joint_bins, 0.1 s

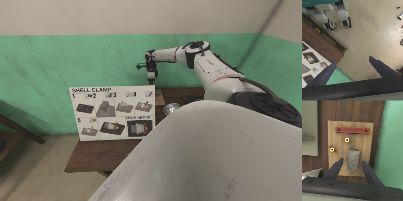R joints 93 59 -115 52 -75 73 -47, 508 -561 72, 0 0 -100, 61 -79 0, 72. L joints 116 40 -97 95 -70 98 -124, 460 191 308, 0 0 -100, 0 100 0, 128. Torso joints 387. Base. Head -52 44. Camera 120 -65 560, 44 -57 -69, -79 -62 0

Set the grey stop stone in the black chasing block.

124 127 128 126 129 125 127 143 128 128 128 128 128 128 128 255 128 128 128 128 128 128
